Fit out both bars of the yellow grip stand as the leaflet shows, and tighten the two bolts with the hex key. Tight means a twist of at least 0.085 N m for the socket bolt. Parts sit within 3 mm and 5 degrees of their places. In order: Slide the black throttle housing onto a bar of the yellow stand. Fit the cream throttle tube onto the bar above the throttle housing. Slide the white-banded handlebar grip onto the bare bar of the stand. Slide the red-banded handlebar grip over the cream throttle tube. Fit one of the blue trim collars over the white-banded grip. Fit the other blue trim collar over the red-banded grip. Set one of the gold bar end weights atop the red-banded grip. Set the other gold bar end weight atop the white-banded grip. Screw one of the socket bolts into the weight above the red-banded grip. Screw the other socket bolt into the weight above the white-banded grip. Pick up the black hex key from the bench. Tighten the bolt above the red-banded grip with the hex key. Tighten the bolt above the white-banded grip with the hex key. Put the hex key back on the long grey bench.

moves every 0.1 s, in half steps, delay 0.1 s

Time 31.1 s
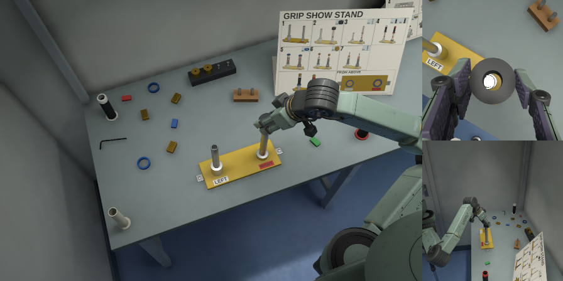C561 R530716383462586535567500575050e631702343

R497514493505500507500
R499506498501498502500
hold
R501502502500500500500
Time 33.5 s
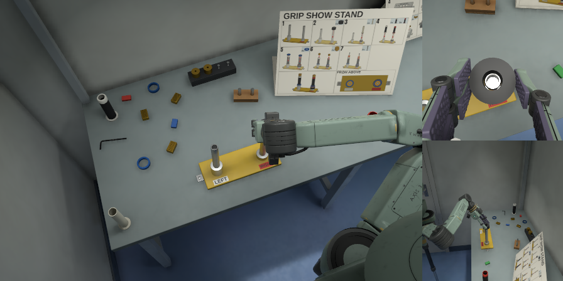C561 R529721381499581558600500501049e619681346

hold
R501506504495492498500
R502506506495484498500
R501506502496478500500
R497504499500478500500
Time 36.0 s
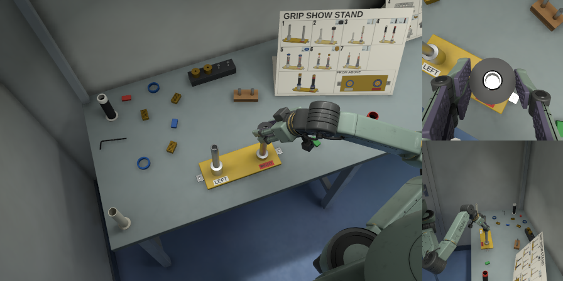C561 R530726382458582538568501573049e636711338

hold
R501510497
R501522497
R503540497
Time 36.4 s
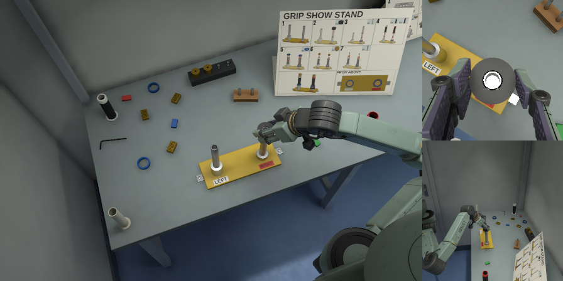C561 R530726382457582538567501575049e636712338

R504554499
R503566497
R503568497
R503568497
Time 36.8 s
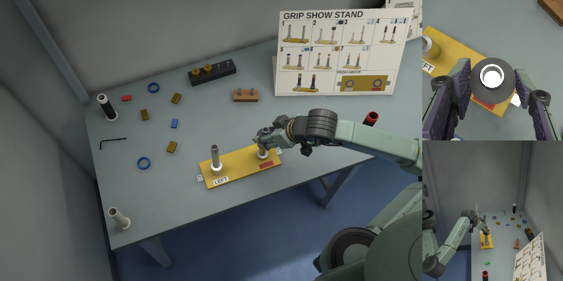C561 R530737382457582538566501575049e638719336

R503570497
R503566497
R503562497
R503550497
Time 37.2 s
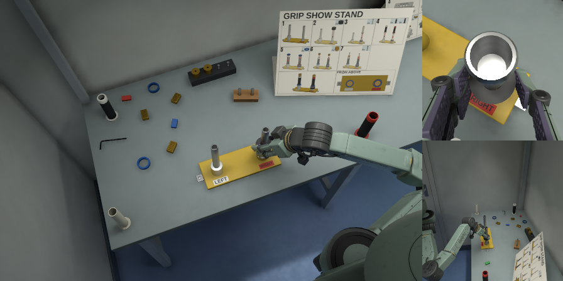C561 R530750382457582538566501575049e639727333

R503534497
R503520497
R503512497
hold
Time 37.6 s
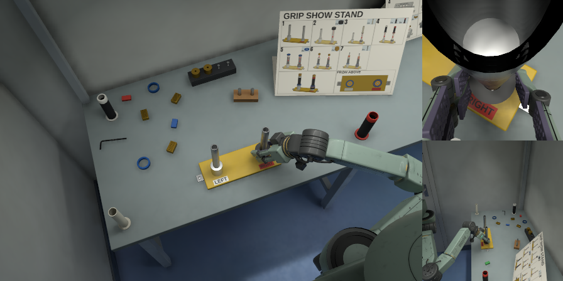C561 R530758382457582538567500575049e639731331

hold
hold
R500500500500500500500
hold
hold
hold
R500500500500500500520
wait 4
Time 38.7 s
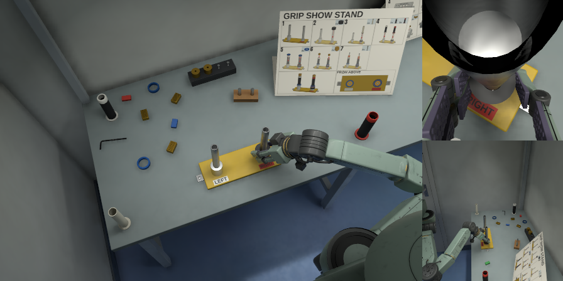C561 R530759382457582538566501575049e639731331

hold
hold
hold
hold
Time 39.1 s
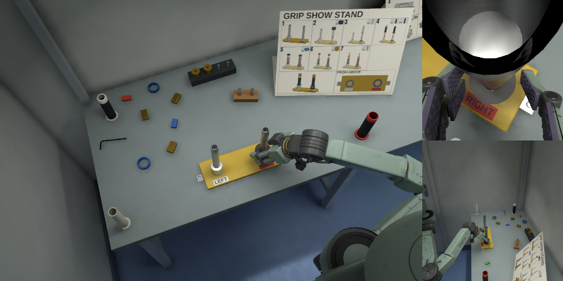C561 R530759382457582538566500575069e639731331

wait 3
R508488493499500498500
R518474485
R528448474
R537430468500502500500
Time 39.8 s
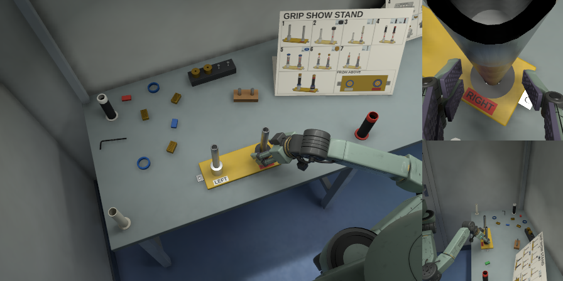C561 R531756380458583537566500575070e640729330

R537418464499506498500
R526418462497514497480
R491432456493532494500
R455452451488548492500
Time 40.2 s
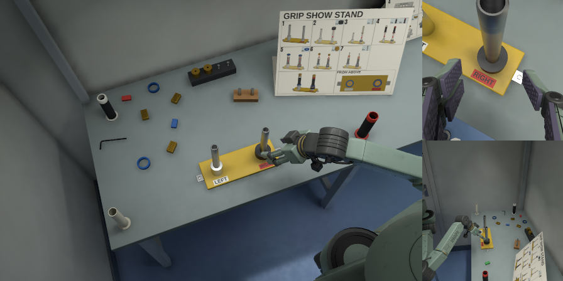C561 R538740373460583539570500571069e644719325

R422476443486560491500
R405494434486566492500
R398502426487568494500
R396502425486570497500
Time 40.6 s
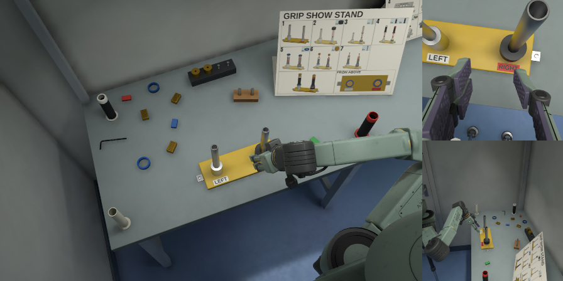C561 R524734361482588543592500538050e624688345

R394500426485570499500e293404553
R394500426486570501500e300470554
R392500426484570504500e304534559
R390502427483570505500e318548541
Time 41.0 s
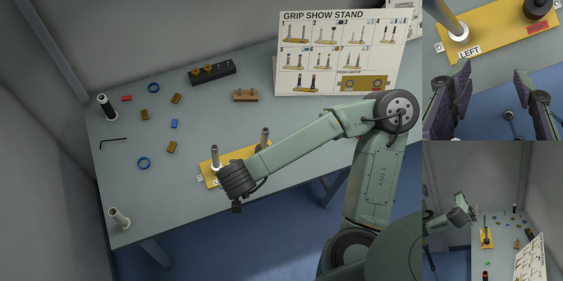C561 R503734346504592538599499490050e583669358

R384504438483570507500e342522508
R378502451486572508500e366502486
R370502469487572511500
R365502480488572513500
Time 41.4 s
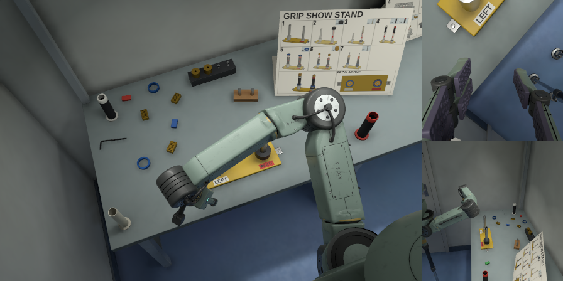C561 R480734334517596522582499443050e549674362

R366502488491570514500
R365500488491570516500
R365502490495570519500
R363502491497570519500
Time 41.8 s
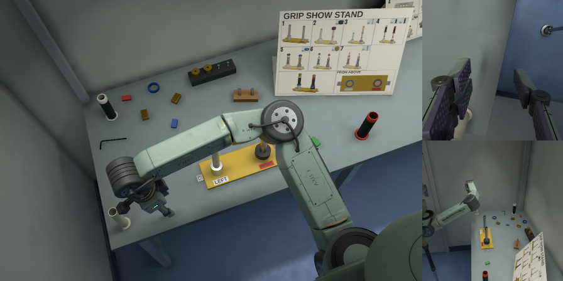C561 R452735330516598506544498410050e528677356

R370502491499568520500
R372502490501566519500
R401502494502552516500
R432500496502536512500
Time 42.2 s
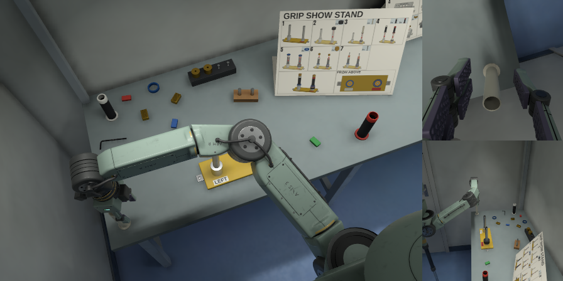C561 R425735328506600499496499400050e510680346

R464500501503520507500
R486500503
hold
hold
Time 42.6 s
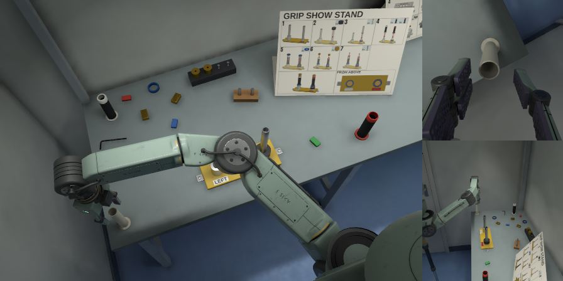C561 R416735327501600500479500402050e504682341

R503500501501498502500
R503506503
R506518504501498502500
R506532504
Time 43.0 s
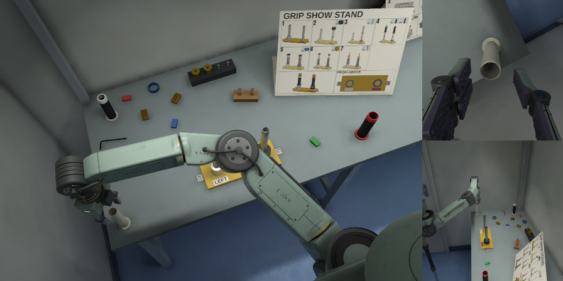C561 R416735328500600500480500402050e505682342

R503542503
R500544500
R499534498
R500520500
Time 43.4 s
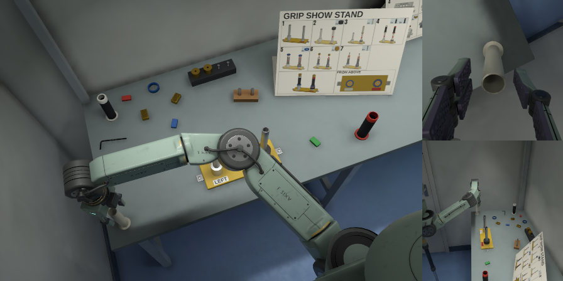C561 R417743328500600500480500402050e506685344

R500508500
hold
hold
hold
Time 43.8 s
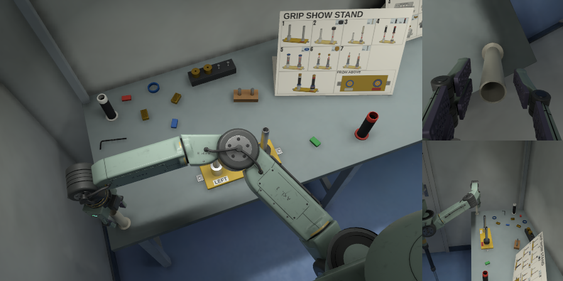C561 R417746328500600500480500402050e506686345

R500500500501500502460
R500500500501500502460
R501500502500500500460
R501500502500500500460
R500500500500500500461
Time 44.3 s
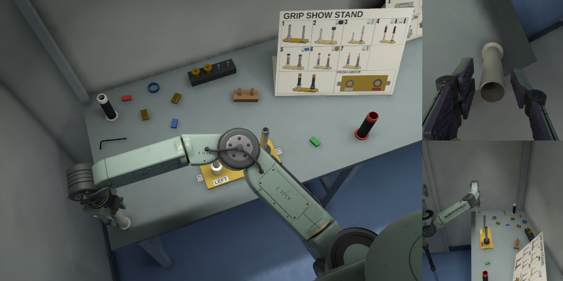C561 R417746328499600500481500402039e506686345

hold
hold
hold
hold
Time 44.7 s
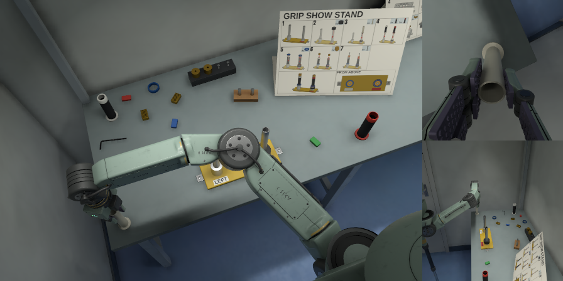C561 R417746328499600500481500402024e506686345

hold
hold
hold
R502486499
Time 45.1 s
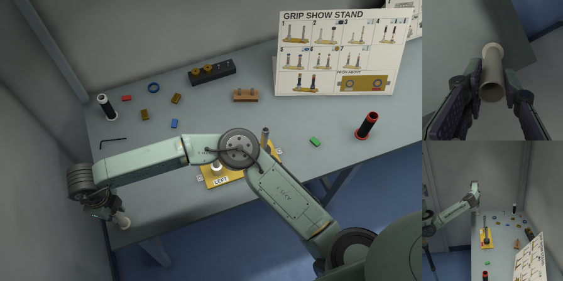C561 R417746328499600500480500402024e506686345

R506470500499500498500
R525450499499502498500
R548442496499506498500e538476521
R581442494500510500500e566478543
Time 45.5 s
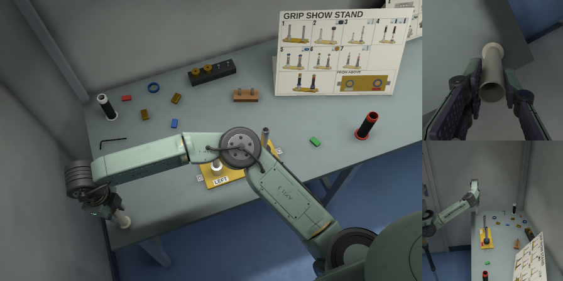C561 R419741328500600500480500402024e508683345

R607448493497514499500e585492557
R622454493497516499500e597490557
R627456496499516498500e601486549
R623456501499514498500e597498544
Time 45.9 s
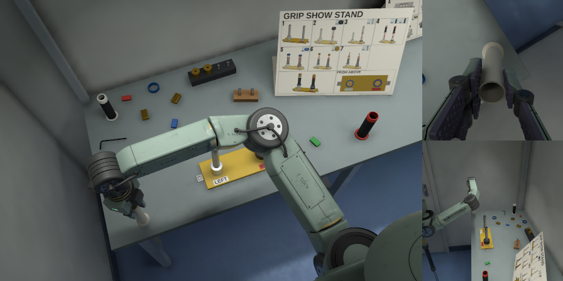C561 R439730326499600500471500404024e524679355

R621456513499514496500e596502538
R619456529499516496500
R614454539499516496500
R614454546499516498500
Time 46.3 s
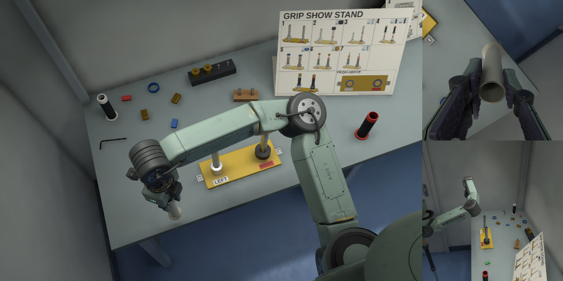C561 R464721329499600500462500408024e546678363

R615454547499516498500
R612454551499516498500
R609454554499514498500e613492488
R605456564499514498500e607496482
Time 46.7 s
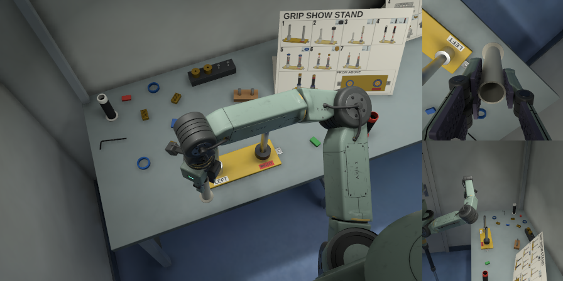C561 R487711338499600500451500413024e570676364

R596456576499516498500e593502481
R587456586499516498500e577510483
R583458592499516498500e566504481
R579460594499514498500e566482466
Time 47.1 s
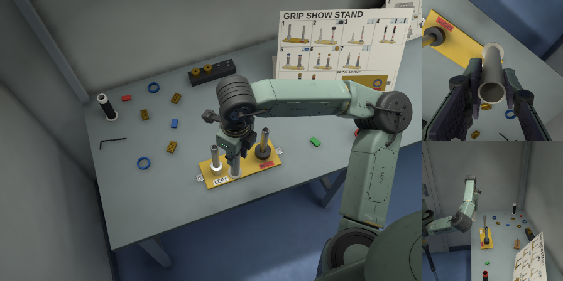C561 R507702353499600500442499418024e590676360

R573464588499514498500e555478466
R555472564502510499500
R537480546502508499500
R518490523
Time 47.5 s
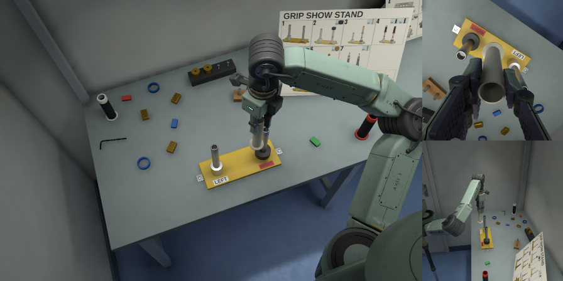C561 R522695369500600499435499424024e601674355

hold
hold
hold
R503504507
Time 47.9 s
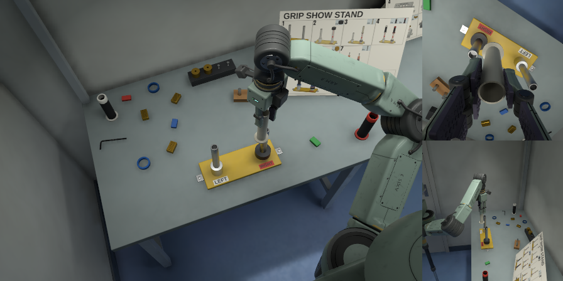C561 R524693372500600500434500425024e602674354

R507508517
R514514531
R518518540502500499500e512500493
R518522540e516488485
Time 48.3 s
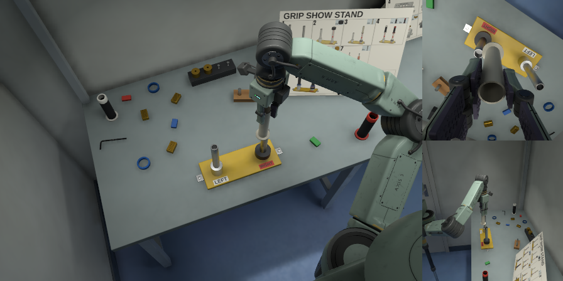C561 R526695377500600500434500425024e603675355

R512520530e513492489
R507516517
R503512507502500499500
hold
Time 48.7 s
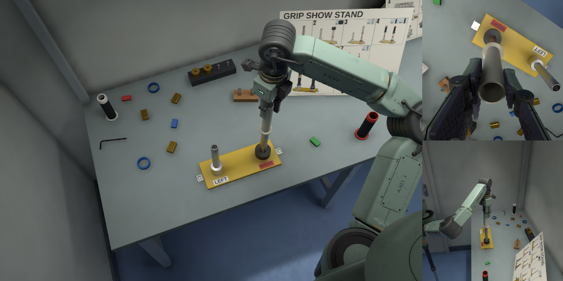C561 R528699382501600500434501425024e605674353

R499502498
hold
hold
R500500500
R501504502500512500500
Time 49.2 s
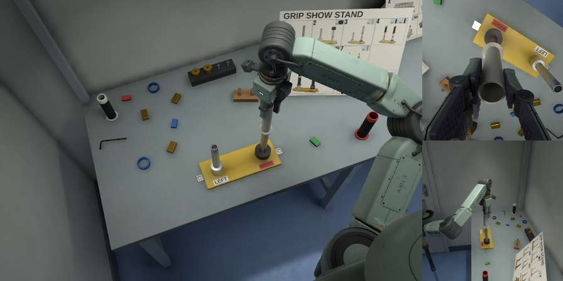C561 R528700382501600501434501425024e606675353

R501510502500526500500
R500512500500532500500
R499508498500534500500
R499510498500534500500
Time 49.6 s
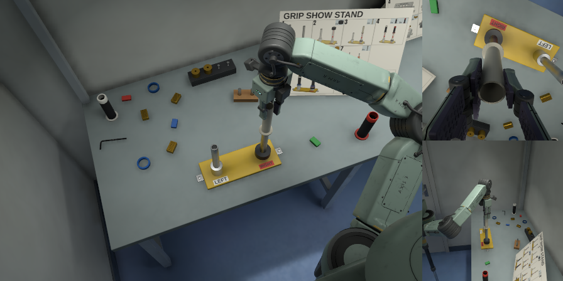C561 R528701382501600501422502438024e606673352

R502502499500534500500
R502500499500532500500
R503502501500532500500
R501506502500534500500
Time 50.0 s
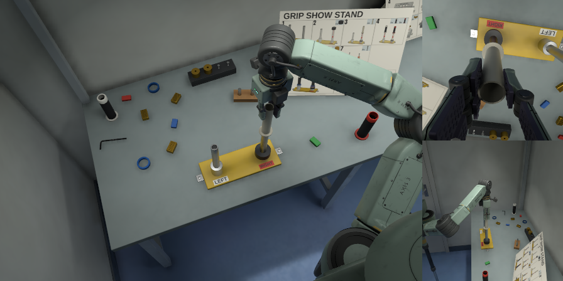C561 R529702382501600501409501458024e607671350

R501506502498534501500
R499506503500532500500
R498508501500534500500
R499508498500534500500
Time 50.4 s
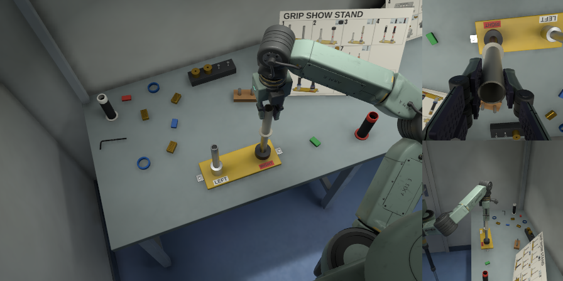C561 R529703382501600500402501481024e607668348

R499506498500532500500
R500502500500520500500
hold
hold
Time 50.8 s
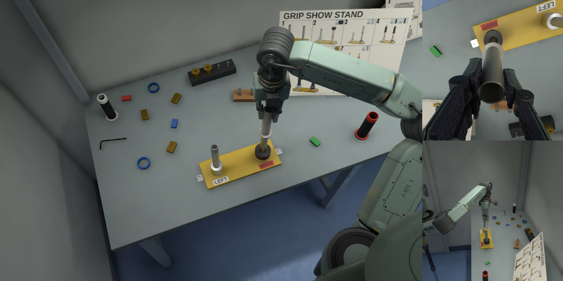C561 R529704382501600500400501499024e607666346

R500508500500496500500e503514507
R500520500500490500500e507530517
R500536500500482500500e508548527
R500550500500474500500e510552526
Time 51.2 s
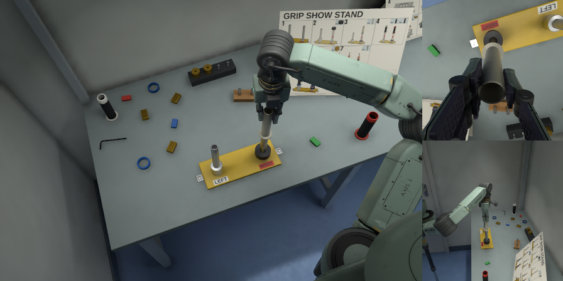C561 R529707382501600500400501495024e608669348

R499560498500468500500
R500562500500468500500
R500562500500468500500e516530507
R500564500500468500500e513526506
